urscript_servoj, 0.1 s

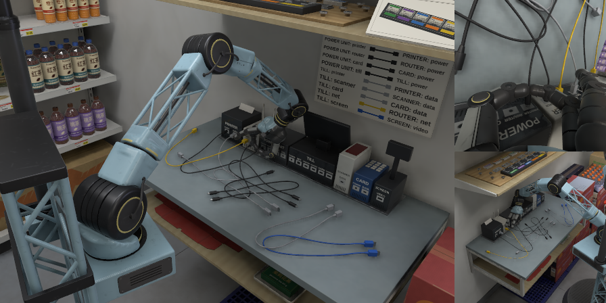R joints -27 51 -19 79 47 70 -120, 756 336 47, -25 44 -86, -27 82 50, 0, tips 0 -14 159, 30 95 176, 0 7 161, -30 95 176. Torso joints 456. Base. Camera -126 -818 851, 47 73 -49, 85 -53 2
servoj([-0.4703, 0.8861, -0.3260, 1.3823, 0.8242, 1.2177, -2.0976])
rq_move(255)
set_thumb([0.000, -0.014, 0.159])
set_index([0.030, 0.095, 0.176])
set_middle([0.000, 0.007, 0.161])
set_ring([-0.030, 0.095, 0.176])
set_torso([0.456])
set_base([0.000, 0.000, 0.0000])

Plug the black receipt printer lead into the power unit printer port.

servoj([-0.4539, 0.8836, -0.3104, 1.3799, 0.8381, 1.2078, -2.1402])
set_thumb([0.000, -0.007, 0.155])
set_index([0.030, 0.096, 0.176])
set_middle([0.000, -0.004, 0.154])
set_base([0.000, 0.000, 0.0001])
